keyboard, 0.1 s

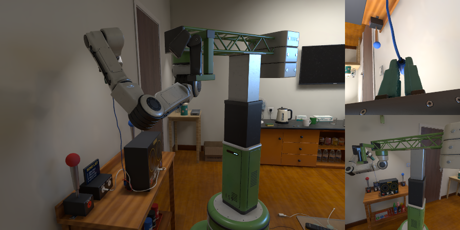R -297 18 959, -33 70 64, -89 0 -46, 13. Base. Camera 1376, -1 20 98, 100 3 0

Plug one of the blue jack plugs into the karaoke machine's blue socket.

> d2 r11 s6 i1 x13
